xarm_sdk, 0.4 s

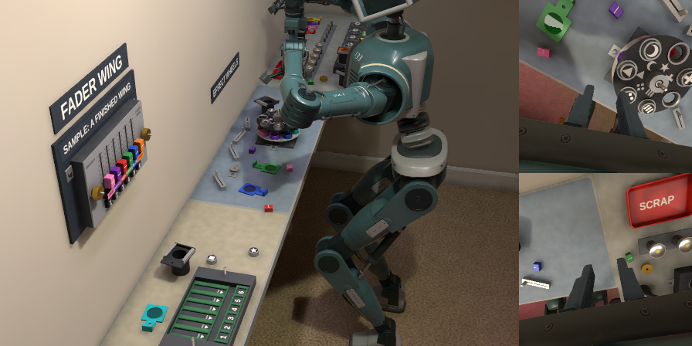R 383 -268 1017, -1 0 -100, 0 -100 0, 32. L 304 188 980, 3 -1 -100, 33 -94 2, 32. Base. Camera -32 1954 1885, 20 -83 -53, -97 -24 0
right.set_servo_cartesian([383.0, -268.0, 1017.2, -179.9, 0.4, 0.1])
right.set_gripper_position(250)
left.set_servo_cartesian([304.1, 188.2, 980.3, 178.7, -1.6, 19.4])
left.set_gripper_position(249)
base.move(0.0, 0.0, 0.0)

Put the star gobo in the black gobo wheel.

right.set_servo_cartesian([383.1, -267.8, 1017.8, -180.0, 0.3, 0.1])
left.set_servo_cartesian([299.0, 286.7, 980.2, 178.8, -1.2, 29.5])
